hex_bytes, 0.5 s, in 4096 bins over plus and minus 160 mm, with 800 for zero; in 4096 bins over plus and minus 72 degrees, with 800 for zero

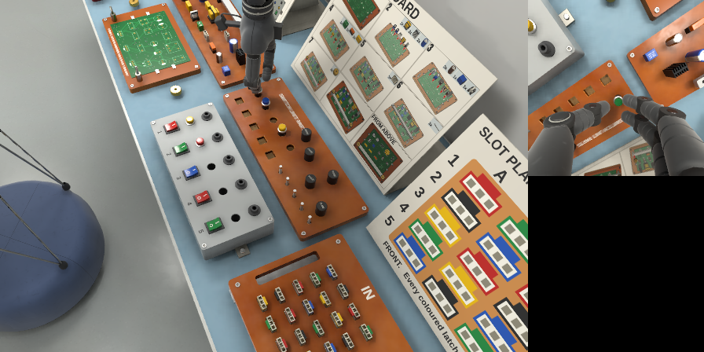R -9 709 742, 0 100 1, 21 -1 98, 19, tips 0 -22 177, 15 20 178, -15 20 178. Base. Camera 779, 1 83 56, 100 -1 0

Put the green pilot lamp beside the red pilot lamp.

81C803885800800800E04800800800800800800800800800800800800
